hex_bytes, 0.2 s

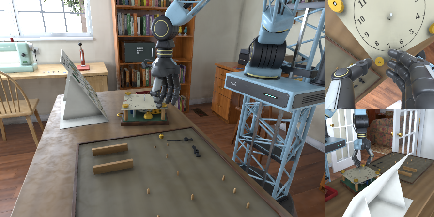R 9 292 803, 0 100 0, 53 0 85, 38, tips 0 -32 176, 30 29 178, 0 29 178, -30 28 178. Base. Camera 396, 1 38 93, 100 -2 0

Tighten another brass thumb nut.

7FD8067F380980E340C22800800800800800800800800800800800800800800800
